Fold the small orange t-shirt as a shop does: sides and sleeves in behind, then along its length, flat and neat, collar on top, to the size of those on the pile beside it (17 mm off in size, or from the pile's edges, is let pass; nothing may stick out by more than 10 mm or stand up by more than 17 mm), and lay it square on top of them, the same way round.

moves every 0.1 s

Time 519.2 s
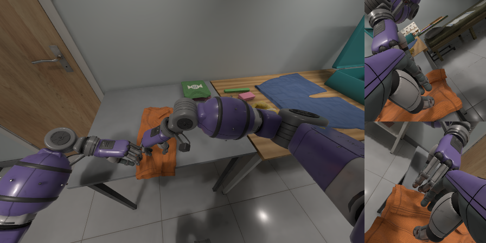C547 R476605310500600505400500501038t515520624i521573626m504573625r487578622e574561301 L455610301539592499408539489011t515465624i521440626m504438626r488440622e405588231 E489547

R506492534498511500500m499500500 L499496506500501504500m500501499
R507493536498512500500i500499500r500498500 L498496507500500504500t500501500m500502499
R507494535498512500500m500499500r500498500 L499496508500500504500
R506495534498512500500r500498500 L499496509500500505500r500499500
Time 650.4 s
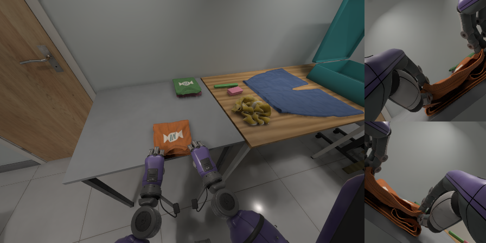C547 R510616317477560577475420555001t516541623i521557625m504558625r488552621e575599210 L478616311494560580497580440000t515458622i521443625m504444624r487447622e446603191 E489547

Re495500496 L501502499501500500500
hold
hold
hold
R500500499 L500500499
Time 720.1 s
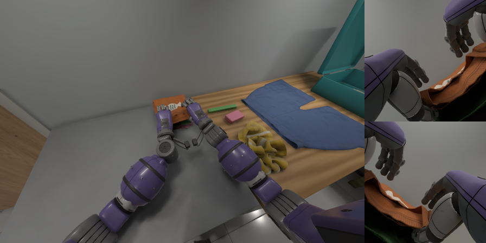C547 R505606367464560572467420551049t515515625i521579626m504579626r487580621e572599260 L480606358481561577507579440049t515485624i521421625m504421626r487420622e446600246 E489547

R502501494r500501500 L502500494i500499500
R502500494500500499500t500498500 L502500494r500499500
R503500494 L502500494i500499500
R502500494499500500500r500501500 L502500494499500500500t500501500i500499500
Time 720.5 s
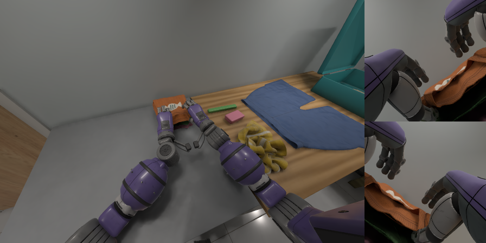C547 R506606365465560572467421551051t515514625i521580626m504580626r487580621e574599257 L481606356481560577507579440051t515486624i521420625m504420626r487419622e446601243 E489547

R502500495 L501500494
R502500495i500501500m500501500r500501500 L501500495t500501500i500499500m500499500r500499500
R503500495 L502500495
R503500495499500499500t500499500r500501500 L502500494t500501500
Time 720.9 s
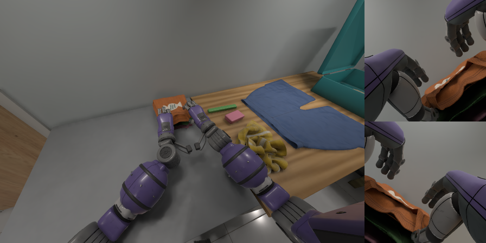C547 R507606362465561571467421552052t515513625i521581626m504581626r487581621e575599255 L482606353481561577507579439052t515487624i521419625m504419626r487419622e446602242 E489547

R503501495 L501500494499500499500
R502500494i500501500e506499497 L501500494t500501500i500499500m500499500
R502500494e506499497 L501500494
R503500494499500500500t500499500m500501500r500501500e506499496 L502500494499500500500t500501500r500499500
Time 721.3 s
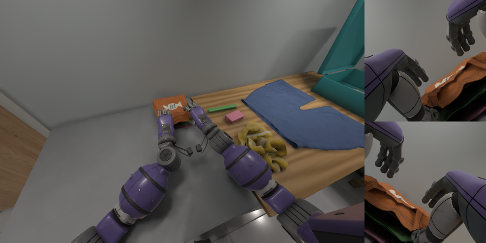C547 R508606360465562570466422552054t515513625i521581626m504581626r487582621e578599254 L482606350481562576508578438054t515487624i521418625m504418626r487418622e445603240 E489547

R503500494e505499496 L502500494
R503500494499500500500i500501500 L502500493499500500500t500501500
R503500495499500500500 L501500493499500500500
R503499495499500499500t500499500m500501500r500501500 L501499494499500499500t500501500i500499500m500499500r500499500
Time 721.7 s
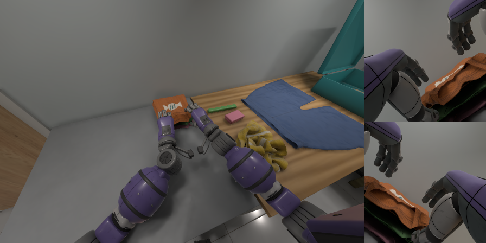C547 R510606357466563570466423554055t515512625i521582626m504582626r487583621e580598252 L483606347482563575508577437055t515488624i521418625m504418626r487418622e445603238 E489547

R504499494498500499500 L500499493498500499500
R505500493497500499500t500499500i500501500 L500499492t500501500i500499500
R506498493497500499500 L500498491497500499500
R507497493497500499500t500499500m500501500r500501500 L500498490496500499500t501501500i500499500m500499500r500499500
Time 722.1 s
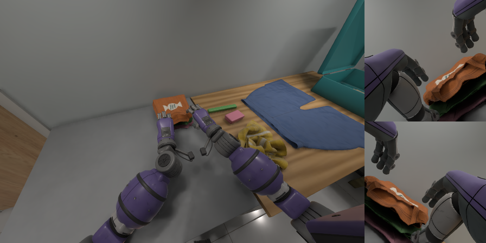C547 R512606355467566567465425556057t515511625i521583626m504583626r487583621e584596252 L483605344482566573509575434056t514489624i521417625m504417625r487417622e445604235 E489547

R508496493496500499500 L499497490496500499500
R508497493496500498500t500499500i500501500 L498496490496500498500t500501500i500499500
R508497494495500498500 L498496490495500498500t500501500e495500497
R507497494495500499500t500499500m500501500 L499497491495500499500t500501500i500499500m500499500r500499500e496499498
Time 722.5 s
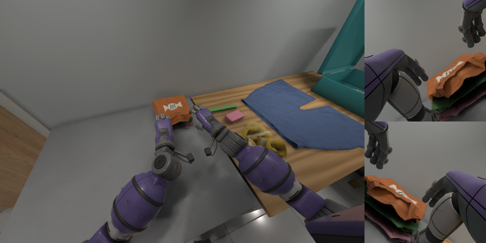C547 R515604351468571562463430561058t515510625i521584626m504583626r487584621e591592252 L482604339484572568510570429058t515490624i521417625m504417625r487416622e444604233 E489547

R506496495496500499500 L499496492496500499500e498500498
R505497495497500499500 L499497493497500499500e499501498
R504498496498500499500 L499498495498500499500e499501499
R503498498498500499500 L499498497498500499500e500500499
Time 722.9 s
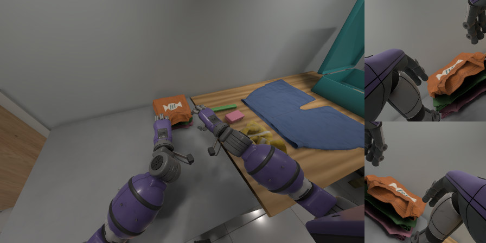C547 R518603349469574559462433564059t515510625i521584626m504584626r487584621e595589253 L482603336485575565511566426059t515490624i521416625m504416625r487415622e443604232 E489547

Le500499500
hold
hold
hold
R499500501 L500500501
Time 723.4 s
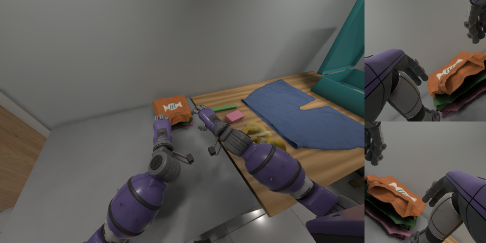C547 R518603349469575559462434565059t515510625i521584626m504584626r487584621e596588253 L482603336486575564512566426059t515490624i521416625m504416625r487415622e443604232 E489547

R498499503499500499500 L500499503498500500500
R497498504497499498500 L500499506496501499500
R495497505495499497500 L500498508494502499500
R494496507494500496500 L500498509493502499500e496495516
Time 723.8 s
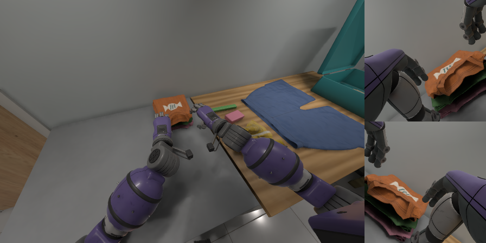C547 R516602351472579555460439568059t515510625i521584626m504584626r487584621e596586258 L482603339487580559511561421059t515490624i521416625m504416625r487415622e443604236 E489547

R493496508493500495500 L500498510492503499500e492493520
R493497507492499495500 L499498510492503499500e491491521
R493497507492499496500 L499497510492503499500e492490521
R494498506493500496500 L500498508492503499500e492491519
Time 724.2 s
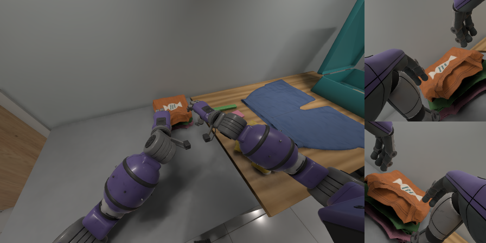C547 R513601354477586545455449574059t515510625i521584626m504584626r487584621e595582268 L482602343491586550508551414059t515490624i521416625m504416625r487415622e440600244 E489547

R495498505494500496500 L500499507492503499500e493491518
R496499504494499497500 L500500506493502499500e493491516
R497500503493498497500 L500501505493501498500e494491514
R497503503493498497500 L500503504493501498500
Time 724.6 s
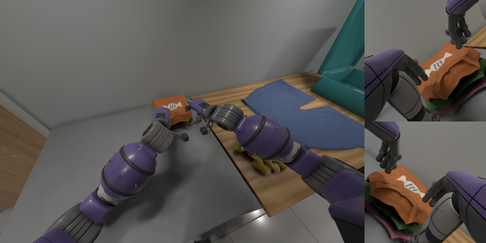C547 R512601355481591536452459578059t515510625i521584626m504584626r487584621e594578275 L482602345494591540507541409059t515490624i521416625m504416625r487415622e437596251 E489547

R497504503493499497500 L500504504493502498500
R496505502494499497500 L500504504493502498500
R497505502495499498500 L500505503494501499500
R498506501496499499500 L500506502496500499500
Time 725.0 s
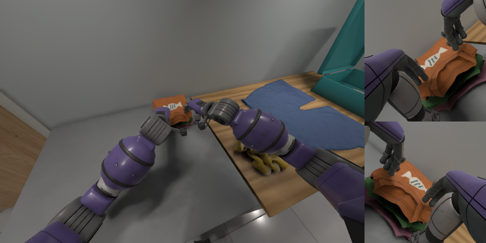C547 R511604356484595528449468580059t515510625i521584626m504584626r487584621e591577279 L482605346497595532506532405059t515490624i521416625m504416625r487415622e437594255 E489547

R499506501497499499500 L500505501497500499500
L500503501
hold
hold
hold
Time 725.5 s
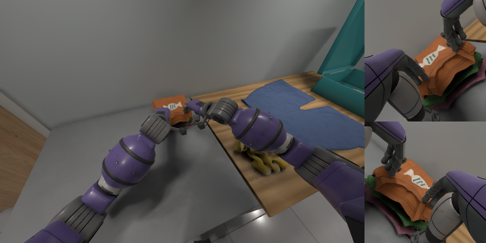C547 R510605356484595526448469580059t515510625i521584626m504584626r487584621e591576280 L482606346497595530506530405059t515490624i521416625m504416625r487415622e438594255 E489547

R501502500 L500501500
R501503500 L500503499
R500505500 L500505499
R500507499 L500506499
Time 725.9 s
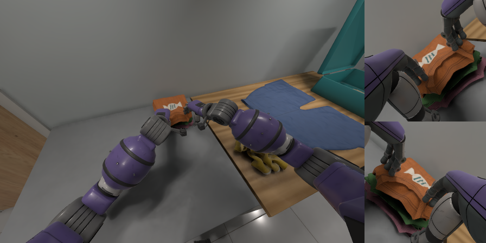C547 R510607356484595526449469580059t515510625i521584626m504584626r487584621e591577279 L482607346497595530506530405059t515490624i521416625m504416625r487415622e438595254 E489547

R500508499 L500507500
R500508499 L500507500
R500508499 L500506499
R500507499 L500506499
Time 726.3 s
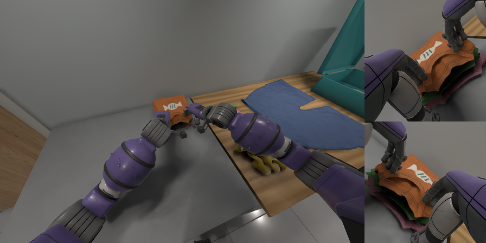C547 R511610355484595526449469580059t515510625i521584626m504584626r487584621e591578278 L482610346497595530506530405059t515490624i521416625m504416625r487415622e438595253 E489547

R500505500 L500505500
R501505500 L500505500
R501505501 L499504499
R502505501 L499504499
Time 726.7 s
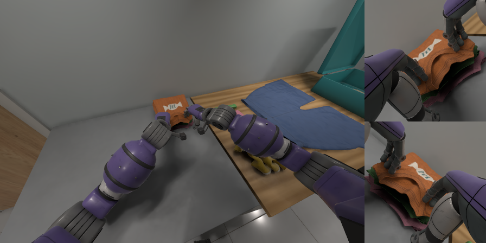C547 R511612356484595526449469580059t515510625i521584626m504584626r487584621e590579277 L482612345497595530506530405059t515490624i521416625m504416625r487415622e438596252 E489547

L499503500
R501502500 L499502500
hold
Lm501500500
Rm500500499
hold
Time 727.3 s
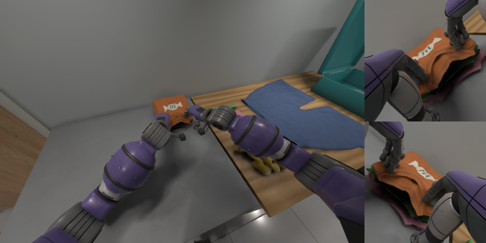C547 R511613356484595526449469580059t515510625i521584626m504584625r487584621e590579277 L482613345497595530506530405059t515490624i521416625m504416625r487415622e437596252 E489547

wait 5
R500499500m501499501 L500499500
R500498500 L500497500
R500495501 L500495500
R500493501 L500493500
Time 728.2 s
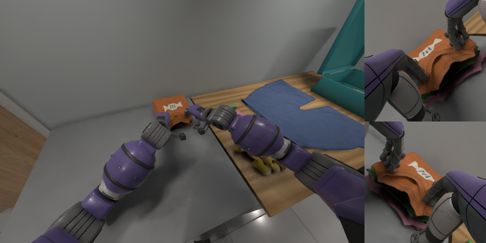C547 R511612356484595526449469580059t515510625i521584626m505584626r487584621e591579277 L482611345497595530506530405059t515490624i521416625m504416625r487415622e437596252 E489547

R500491500m499500500 L499491501
R500490500 L499490501
R500490501 L500490501
R500489502e501493506 L500490501e497495507
